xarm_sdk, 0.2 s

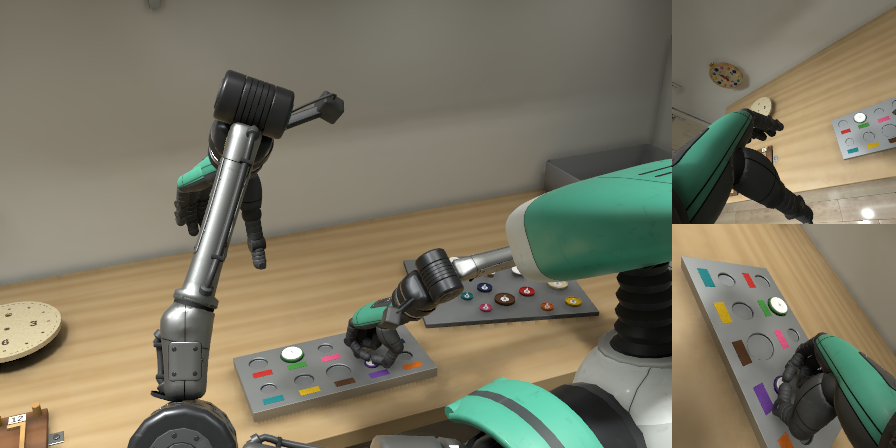R 522 38 855, 1 2 -100, 94 33 2, 0, tips 17 38 102, 19 54 104, 6 44 66, -10 40 59, -21 40 54. L 464 284 1186, 0 0 -100, -100 0 0, 96, tips 15 12 123, 21 -106 124, 4 -106 125, -13 -107 122, -28 -104 102. Base. Camera -242 613 1578, 75 -50 -44, -57 -82 -3
right.set_servo_cartesian([521.6, 37.7, 855.2, 179.1, -0.9, 109.4])
right.set_gripper_position(0)
right.move_thumb(17.5, 37.5, 102.5)
right.move_index(19.5, 53.6, 103.6)
right.move_middle(6.5, 43.9, 66.4)
right.move_ring(-9.9, 40.3, 59.5)
right.move_little(-21.3, 40.0, 53.8)
left.set_servo_cartesian([464.4, 284.1, 1185.7, -179.8, 0.0, -90.0])
left.set_gripper_position(850)
left.move_thumb(15.0, 12.0, 123.1)
left.move_index(21.1, -105.7, 124.2)
left.move_middle(4.0, -106.2, 125.3)
left.move_ring(-12.5, -106.9, 121.5)
left.move_little(-28.1, -104.4, 102.2)
base.move(0.0, 0.0, 0.0)

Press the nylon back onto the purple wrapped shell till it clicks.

right.set_servo_cartesian([521.0, 36.1, 838.4, 180.1, -0.5, 109.3])
right.move_thumb(17.7, 38.1, 104.3)
right.move_index(19.6, 52.6, 105.6)
right.move_middle(6.4, 43.9, 65.2)
right.move_ring(-9.9, 41.3, 57.5)
right.move_little(-21.3, 41.0, 51.8)
left.set_servo_cartesian([467.3, 284.5, 1185.1, -179.9, 0.0, -90.0])
base.move(0.1, 0.0, 0.0)
